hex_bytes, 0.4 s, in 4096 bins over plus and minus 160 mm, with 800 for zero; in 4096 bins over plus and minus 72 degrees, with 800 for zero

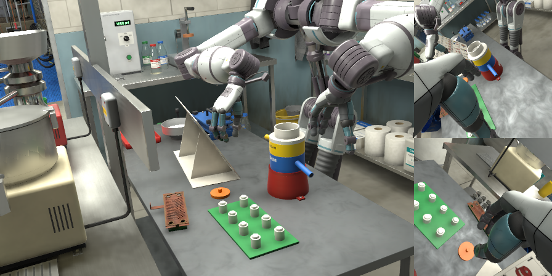R 34 484 1378, 0 100 -1, -76 0 -65, 34, tips 21 31 154, 34 85 155, 9 86 155. L 301 411 1057, -1 100 0, 24 0 -97, 119, tips 21 22 147, 30 -137 149, 5 -138 150. Base. Camera 716, -3 34 94, 100 9 0

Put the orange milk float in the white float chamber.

6D0959B0F8017FC828B70800800800800800800800800800800800800800800800000800800800800800800800800800800800800
